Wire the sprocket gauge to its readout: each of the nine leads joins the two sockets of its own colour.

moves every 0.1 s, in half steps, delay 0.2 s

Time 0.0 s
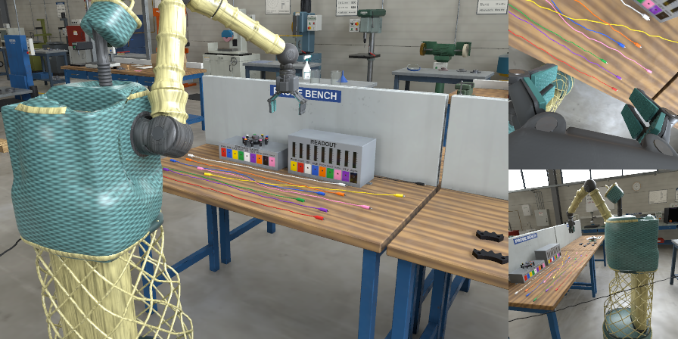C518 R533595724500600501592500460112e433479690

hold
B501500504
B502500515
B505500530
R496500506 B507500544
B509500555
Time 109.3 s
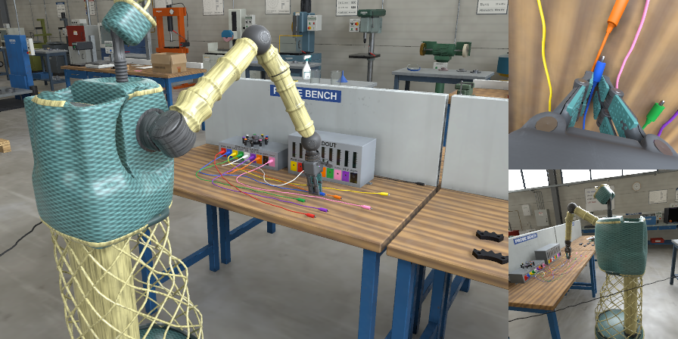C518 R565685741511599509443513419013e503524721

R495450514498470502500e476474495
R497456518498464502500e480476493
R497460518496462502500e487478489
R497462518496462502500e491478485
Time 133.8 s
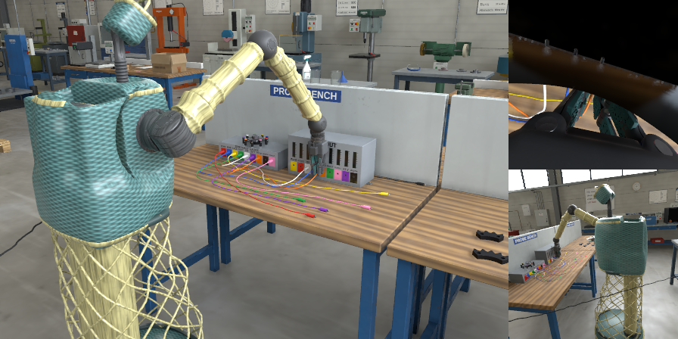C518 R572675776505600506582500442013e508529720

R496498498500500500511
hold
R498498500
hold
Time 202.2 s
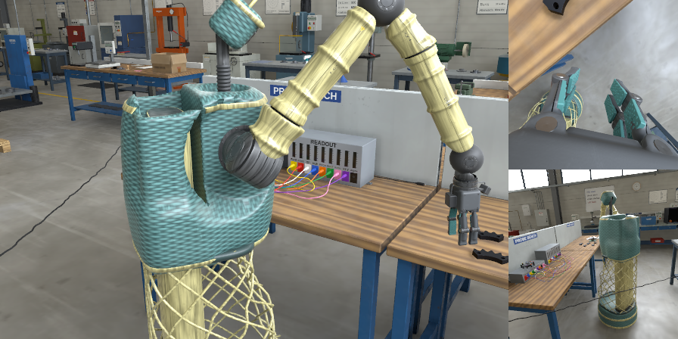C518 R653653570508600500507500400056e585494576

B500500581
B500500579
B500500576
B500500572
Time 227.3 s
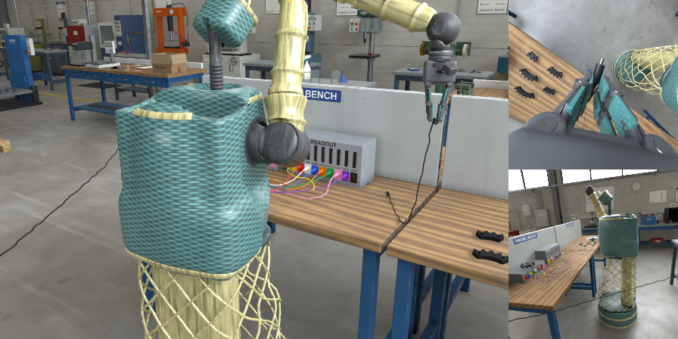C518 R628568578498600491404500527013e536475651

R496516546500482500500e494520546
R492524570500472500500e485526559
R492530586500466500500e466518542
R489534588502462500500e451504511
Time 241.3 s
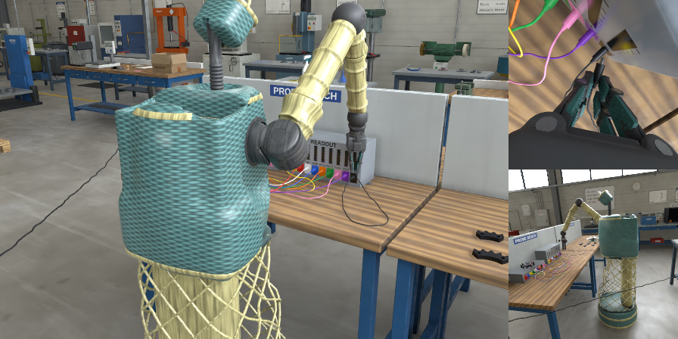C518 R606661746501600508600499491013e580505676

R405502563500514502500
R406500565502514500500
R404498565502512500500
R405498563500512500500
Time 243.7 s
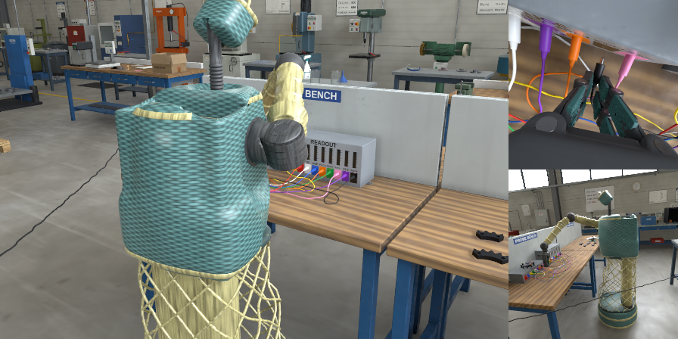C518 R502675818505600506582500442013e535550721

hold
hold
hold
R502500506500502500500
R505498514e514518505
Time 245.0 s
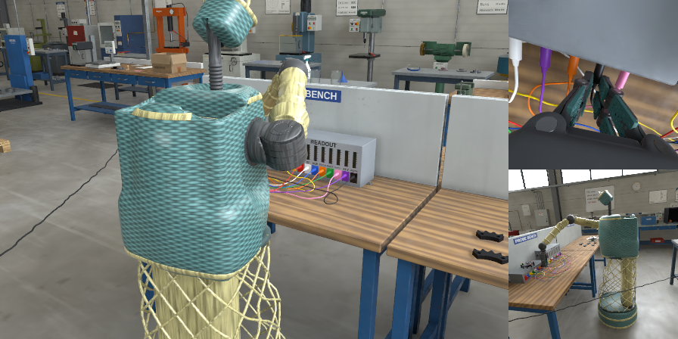C518 R504675823505600506581500441013e539556723

R504498504504500498500
R502498502502500500500
R502498500
hold
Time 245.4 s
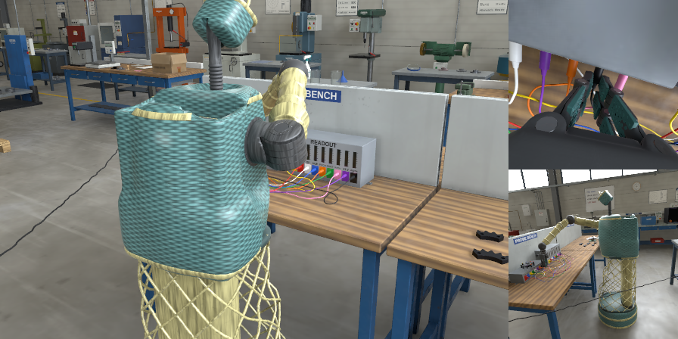C518 R505675823505600506581500441013e539557723

hold
R500498500
R500498498
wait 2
R498498498498502500511
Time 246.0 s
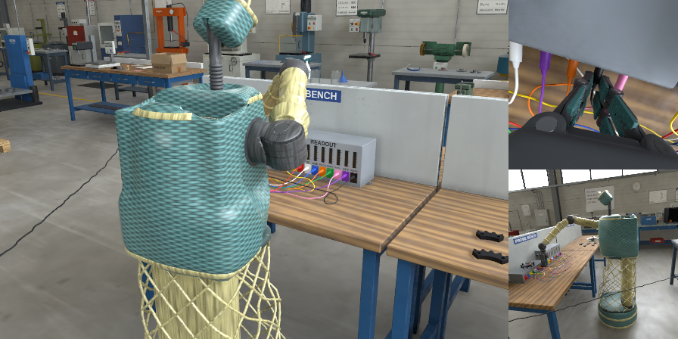C518 R505675823504600506581500441013e540556723

hold
hold
R500500498
R496490496
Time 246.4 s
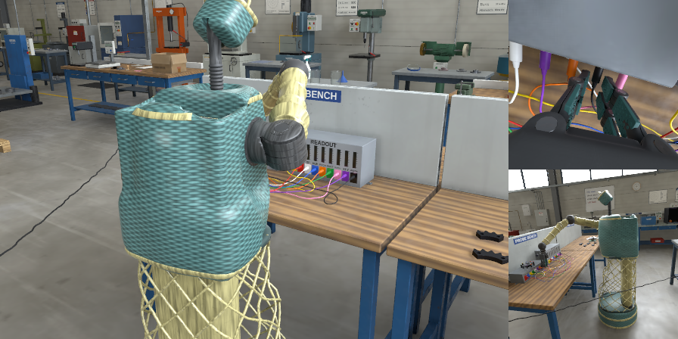C518 R505675823504600506581500441024e539556723

R490472491
R477454481500498500532
R462442468
R448438457500500500500e483436477
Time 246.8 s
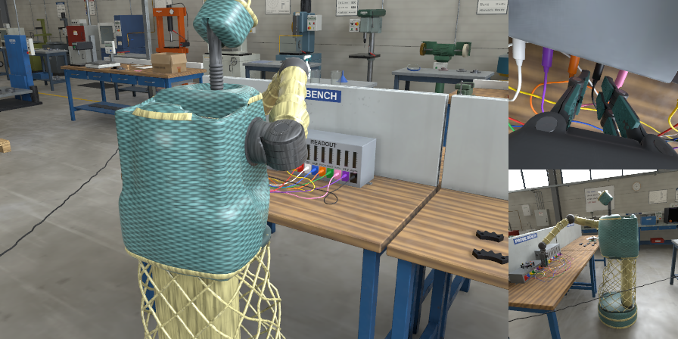C518 R504672822504600506581500441024e539554722

R440438455e479436475
R436440455e475438475
R436440455e487448475
R438442455e501460478
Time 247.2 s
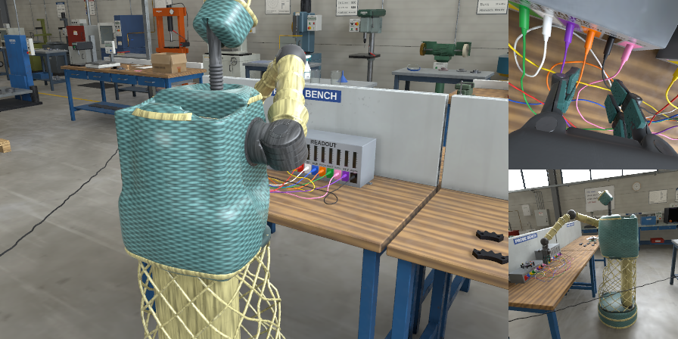C518 R495661815504600506581500441056e535540717

R446444459e497464480
R456454468e489466481
R467470478e489476487
R481484487e494488494
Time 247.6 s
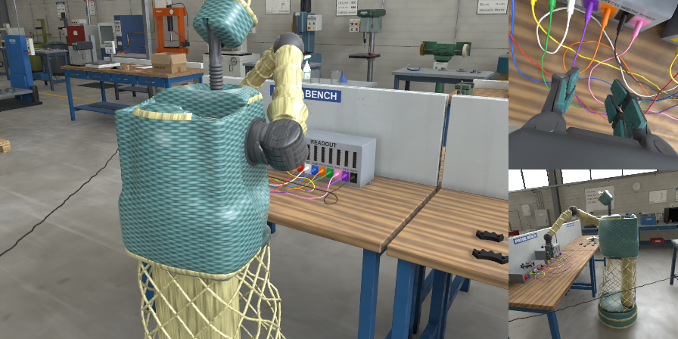C518 R481647804505600506581500441056e533530712

R494494496
hold
hold
hold
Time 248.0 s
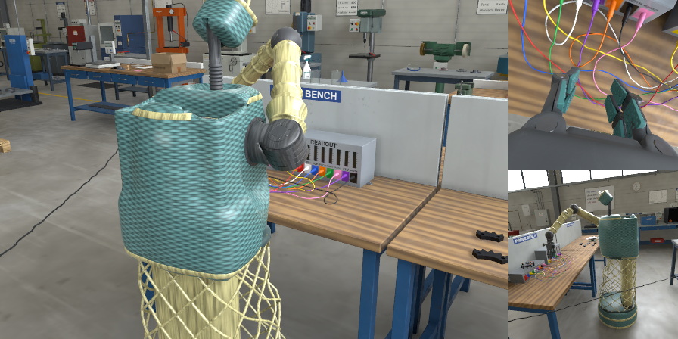C518 R476643801504600506581500441056e531526710

hold
hold
hold
hold
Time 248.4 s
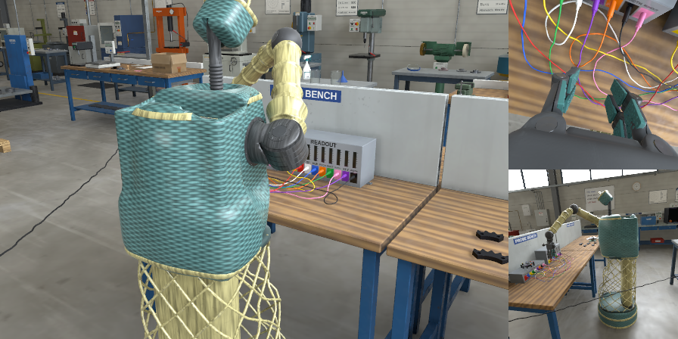C518 R476643801504600506581500441056e531526710

hold
hold
hold
hold
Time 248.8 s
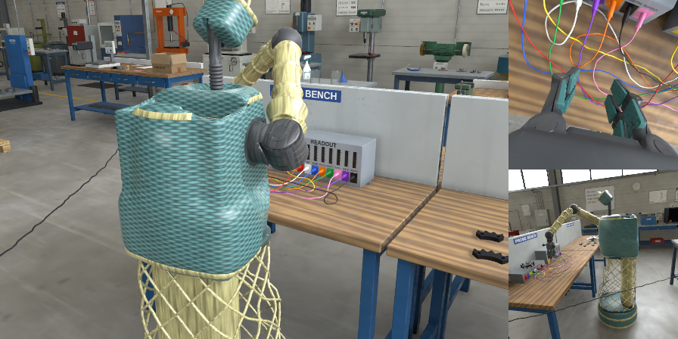C518 R476643801504600506581500441056e531526710

hold
hold
hold
hold
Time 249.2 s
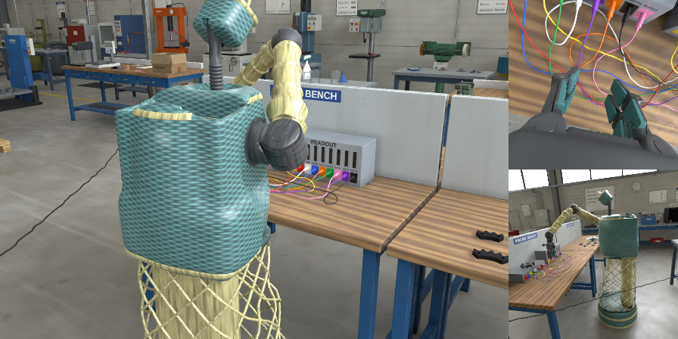C518 R476643801504600506581500441056e531526710

done
